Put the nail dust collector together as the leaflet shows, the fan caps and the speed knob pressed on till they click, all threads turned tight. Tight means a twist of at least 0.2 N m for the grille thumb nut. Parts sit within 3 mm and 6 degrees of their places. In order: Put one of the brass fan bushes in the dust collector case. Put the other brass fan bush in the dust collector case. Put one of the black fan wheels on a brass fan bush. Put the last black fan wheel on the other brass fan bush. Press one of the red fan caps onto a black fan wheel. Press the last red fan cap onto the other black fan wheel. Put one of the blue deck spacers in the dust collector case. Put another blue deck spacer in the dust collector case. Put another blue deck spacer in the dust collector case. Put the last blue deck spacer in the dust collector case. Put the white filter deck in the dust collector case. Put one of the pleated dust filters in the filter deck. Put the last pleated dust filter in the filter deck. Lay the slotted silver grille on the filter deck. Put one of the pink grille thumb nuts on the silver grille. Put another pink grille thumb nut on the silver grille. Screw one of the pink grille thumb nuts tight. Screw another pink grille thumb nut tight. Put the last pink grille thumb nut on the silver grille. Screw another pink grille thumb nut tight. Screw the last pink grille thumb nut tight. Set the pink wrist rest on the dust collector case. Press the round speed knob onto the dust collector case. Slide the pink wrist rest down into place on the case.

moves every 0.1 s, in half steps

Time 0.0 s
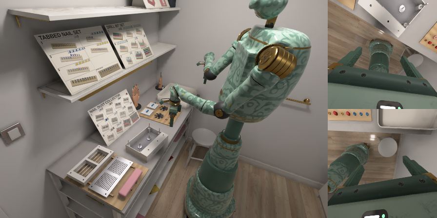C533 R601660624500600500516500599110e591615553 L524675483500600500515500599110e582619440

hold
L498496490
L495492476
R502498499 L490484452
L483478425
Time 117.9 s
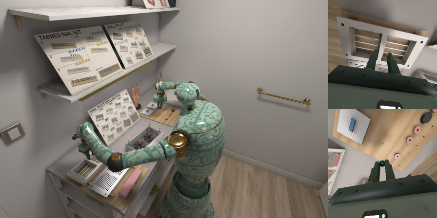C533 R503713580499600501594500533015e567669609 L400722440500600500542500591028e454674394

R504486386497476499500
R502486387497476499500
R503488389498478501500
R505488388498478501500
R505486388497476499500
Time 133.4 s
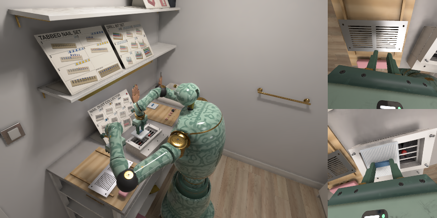C533 R470712491501600501554499584039e504658555 L444710430501600500557500582025e473667366

R500520461
R499514487
R500508500498502501500
hold
hold
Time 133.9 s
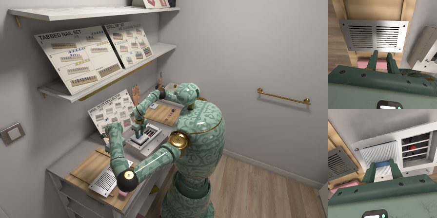C533 R470715486500600500555500583039e503660551 L444710430500600499557500582025e473667366

hold
R502502499
R502506499500498500500
R504510499
R504510500
R503510501
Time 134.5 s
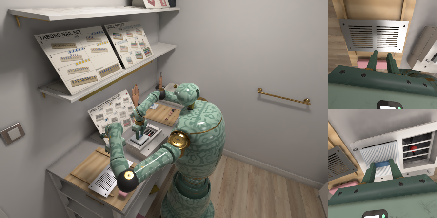C533 R470717486500600500554500584039e503661551 L444710430500600499557500582025e473667366

R500510500
R500510500e498518501
R502510499e498516501
R503512501
R502510499
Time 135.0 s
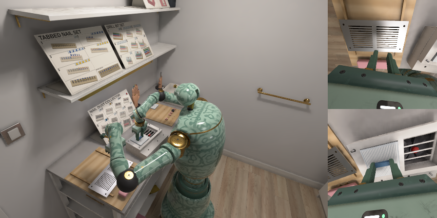C533 R470720486500600500554500584039e503665551 L444710430500600499557500582025e473667366

R502510499
R500510500
R500510500
R500510500
R502510499
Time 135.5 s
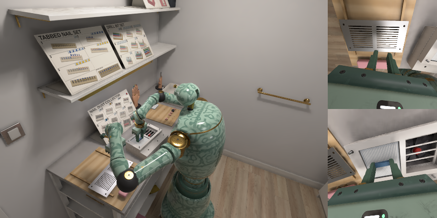C533 R470723486500600500554500584039e503667551 L444710430500600499557500582025e473667366

R503510501
hold
R500502500
hold
hold
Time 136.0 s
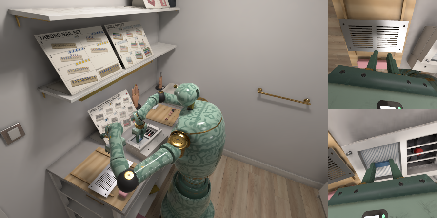C533 R470725486500600500554500584039e503668551 L444710430500600499557500582025e473667366

R502500499500500500511
hold
hold
hold
R500494500
R500480500
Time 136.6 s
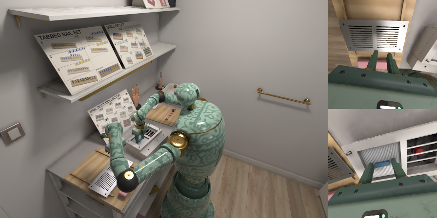C533 R470724486500600500554500584050e503667551 L444710430500600499557500582025e473667366

R501460504500498500500
R503432514
R508414531500498500500
R512422558500498500500e524452549
R516440584500496500500e533470571
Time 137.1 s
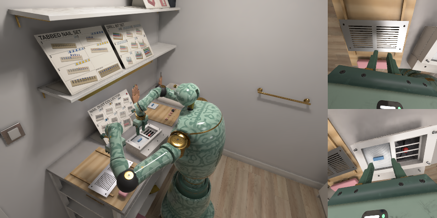C533 R471708493499600499553501585050e506656557 L444710429500600500557500582025e473667366

R519468602502496499500e541486585
R521492610501496497500e543504586
R521508612501496497500e551516589
R521516612e556524585
R522518610502496499500e560526579
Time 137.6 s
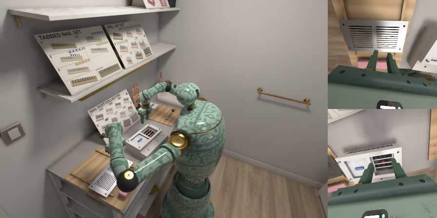C533 R476705520500600499550501587050e518657580 L444710430500600500557500582025e473667366

R521520610e561528570
R521522610502496499500e565530566
R521522612e570530560
R523522611502496499500e572530555
R522520610
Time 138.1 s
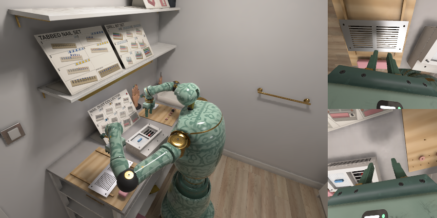C533 R481710550499600500547501588050e536665597 L444710430500600500557500582025e473667366

R520520608502498499500
R520520608500498500500
R521520610500496500500
R520520608
R519520607502496499500
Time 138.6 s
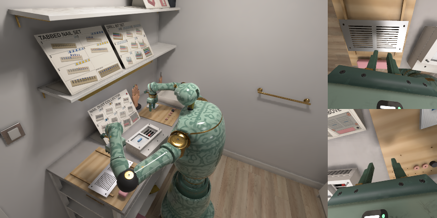C533 R486715576500600499545501589050e553671606 L444710430500600500557500582025e473667366

R520520608
R516518610502496499500
R512518611502496499503
R509518608e516520502
R501518610501498502500
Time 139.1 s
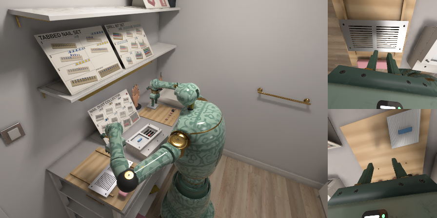C533 R490721608501600499542500591053e562676608 L444710430500600500557500582025e473667366

R487518607
R476518602503498501500
R475528577503496501500
R480534551
R487528527503498501500
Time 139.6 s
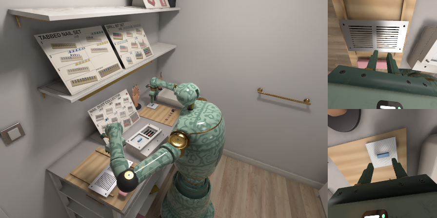C533 R486728631500600498539501592053e553679605 L444710430500600499557500582025e473667366

R494516507
R497506497
R499502498
hold
hold
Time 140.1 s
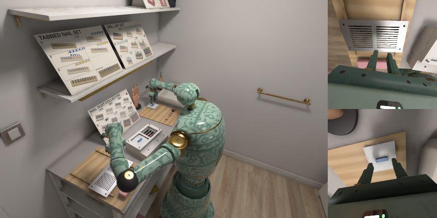C533 R485731632500600499539501592053e552681605 L444710430500600499557500582025e473667366

hold
hold
R499498498
hold
hold
R500498500
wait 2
R502506499
R501518497500502500500
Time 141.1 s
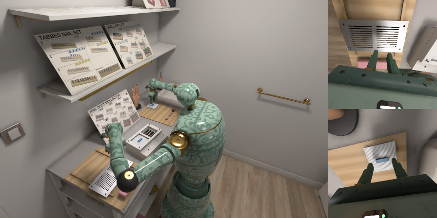C533 R485732632500600500539500592053e552681605 L444710430500600499557500582025e473667366

R501526497
R501528497
R502526499
R502520499
R502512499
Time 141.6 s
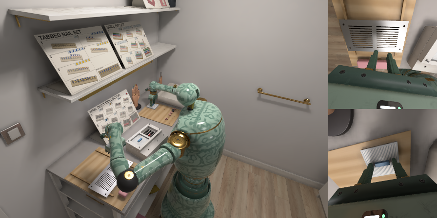C533 R485738631500600499540500592053e552684604 L444710430500600499557500582025e473667366

hold
hold
R500498500500500500460
R500500500500500500460
R500500500500500500460
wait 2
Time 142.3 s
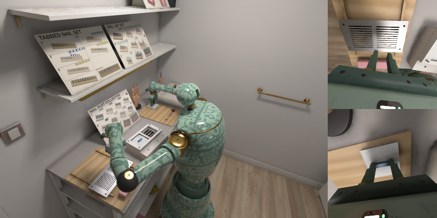C533 R485739631500600499540501592039e552684604 L444710430500600499557500582025e473667366

R502498499500500500461
hold
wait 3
R501482497
R501464491
R505452459500502500500
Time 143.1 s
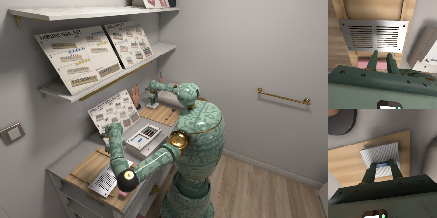C533 R485734630500600500540500592039e553683605 L444710430500600499557500582025e473667366

R511452425500504500500
R513460402500506500500
R514468389
R513474387497504499500
R513476387497504497500
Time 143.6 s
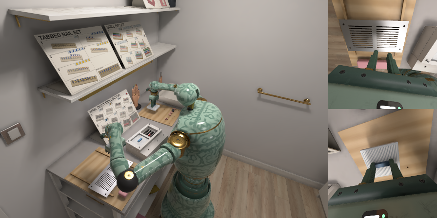C533 R488725603499600501544500590039e560678607 L444710430500600499557500582025e473667366

R514478384497504499500
R514478384497504499500
R513478387497504499500
R513476387497504499500
R511476383497504499500
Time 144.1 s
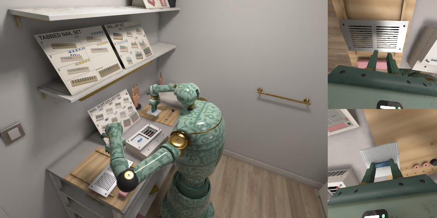C533 R491719574499600500547500588039e557674607 L444710430500600499557500582025e473667366

R510476384499504498500
R506478386499504498500
R501476385
R498476387498504501500e426474461
R493476386e423474453
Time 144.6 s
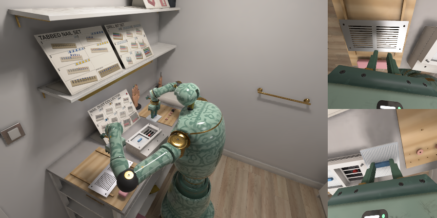C533 R492713544500600501550500586039e540666600 L444710430500600499557500582025e473667366

R488476389498502501500e419472442
R483476388497504499500
R477480389
R476490393498504501500
R479512411e444500436
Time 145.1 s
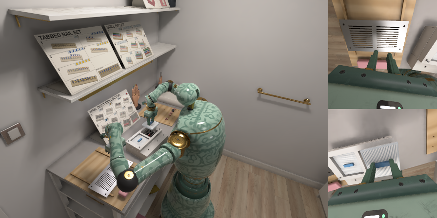C533 R487709518501600500553499585039e520658582 L444710430500600499557500582025e473667366

R486530439498504501500e461524455
R493530471498502501500
R498520490
R501508497
R502502499
